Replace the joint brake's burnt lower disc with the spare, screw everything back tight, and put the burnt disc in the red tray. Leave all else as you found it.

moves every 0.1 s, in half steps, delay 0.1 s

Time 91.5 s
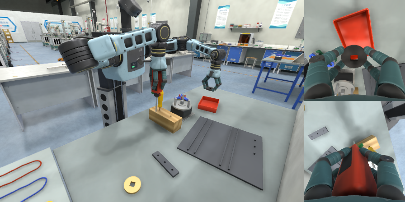C527 R507557401501600501476499597016t519485629i519517630m481519631r481483630e442520363 L603585473500600500569500428039t519527630i519471631m481471631r481528631e558519535

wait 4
L497498500
hold
L497498500
L497498500
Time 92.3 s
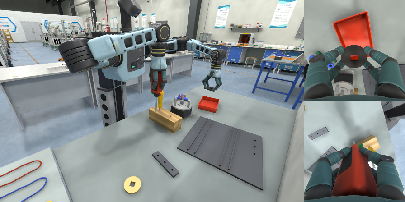C527 R507557401501600501476499597016t519485629i519517630m481519631r481483630e442520363 L603585473500600500569500428039t519527630i519471631m481471631r481528631e558519535

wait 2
L499506502
L500516503
L504536505
L507554505
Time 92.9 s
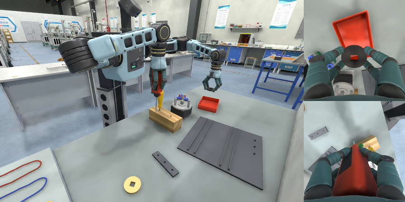C527 R507557401501600501476499597016t519485629i519517630m481519631r481483630e442520363 L603588473500600500569500428039t519527630i519471631m481471631r481528631e558520535

L510576507
L513592506
L510600507
L508596506
